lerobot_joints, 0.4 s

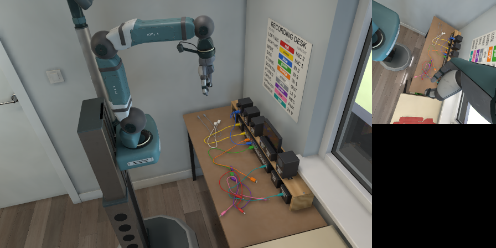R joints 14 -12 102 86 -80, 362 -107 671, -19 -56 -80, 37 72 -59, 12, tips 15 28 125, 15 66 126, 6 43 74. Torso joints 772. Base. Camera 150 -1004 1219, 11 79 -60, 98 -20 -9
{"j1.pos": 14.0, "j2.pos": -11.6, "j3.pos": 101.7, "j4.pos": 85.7, "j5.pos": -79.9, "grip.pos": 12, "thumb_x.pos": 14.7, "thumb_y.pos": 27.9, "thumb_z.pos": 124.8, "index_x.pos": 15.3, "index_y.pos": 65.8, "index_z.pos": 125.7, "middle_x.pos": 5.9, "middle_y.pos": 43.0, "middle_z.pos": 73.7, "t1.pos": 771.8, "forward.pos": 0.0, "left.pos": 0.0, "turn_left.pos": 0.0}

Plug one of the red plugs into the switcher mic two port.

{"j1.pos": 14.6, "j2.pos": -12.7, "j3.pos": 109.0, "j4.pos": 76.0, "j5.pos": -79.2, "grip.pos": 12, "thumb_x.pos": 14.4, "thumb_y.pos": 27.6, "thumb_z.pos": 124.9, "index_x.pos": 15.3, "index_y.pos": 65.7, "index_z.pos": 125.7, "middle_x.pos": 5.8, "middle_y.pos": 43.1, "middle_z.pos": 74.0, "t1.pos": 771.8, "forward.pos": 0.1, "left.pos": 0.0, "turn_left.pos": 0.0}
